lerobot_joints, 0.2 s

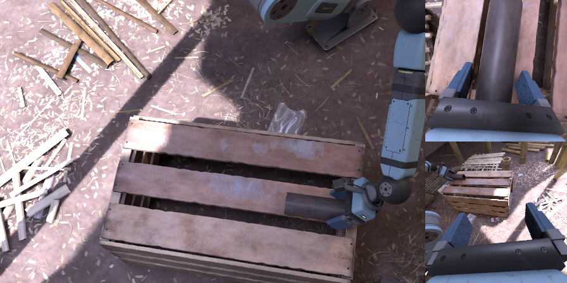R joints 7 21 -26 108 -109 48 -52, 521 -78 642, 37 87 -32, 93 -38 3, 94. L joints -2 37 21 38 96 -57 55, 373 765 336, 65 -27 -71, -60 -75 -26, 76. Torso joints 91. Camera 689 1049 1786, -9 -38 -92, -87 47 -12
{"right_j1.pos": 7.4, "right_j2.pos": 20.8, "right_j3.pos": -26.4, "right_j4.pos": 107.8, "right_j5.pos": -109.0, "right_j6.pos": 48.2, "right_j7.pos": -51.6, "right_grip.pos": 100, "left_j1.pos": -2.3, "left_j2.pos": 37.5, "left_j3.pos": 21.2, "left_j4.pos": 37.7, "left_j5.pos": 96.1, "left_j6.pos": -57.0, "left_j7.pos": 55.3, "left_grip.pos": 81, "t1.pos": 91.4}

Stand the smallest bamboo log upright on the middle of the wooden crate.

{"right_j1.pos": 7.4, "right_j2.pos": 20.8, "right_j3.pos": -26.4, "right_j4.pos": 107.8, "right_j5.pos": -109.0, "right_j6.pos": 48.2, "right_j7.pos": -51.6, "right_grip.pos": 100, "left_j1.pos": -2.3, "left_j2.pos": 37.5, "left_j3.pos": 21.3, "left_j4.pos": 37.7, "left_j5.pos": 96.1, "left_j6.pos": -57.0, "left_j7.pos": 55.3, "left_grip.pos": 39, "t1.pos": 91.3}
